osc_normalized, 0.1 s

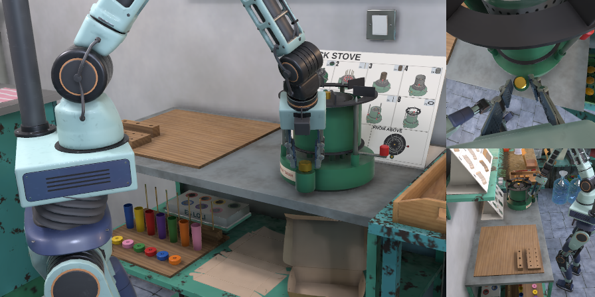R 501 -13 952, 23 42 -88, 88 -47 0, 43. Base. Camera -43 -1182 1408, 27 91 -31, 95 -30 -5

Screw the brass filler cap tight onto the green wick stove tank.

[0.009, -0.002, 0.000, -0.002, 0.004, 0.235, 0.38, 0.000, 0.000, 0.000]
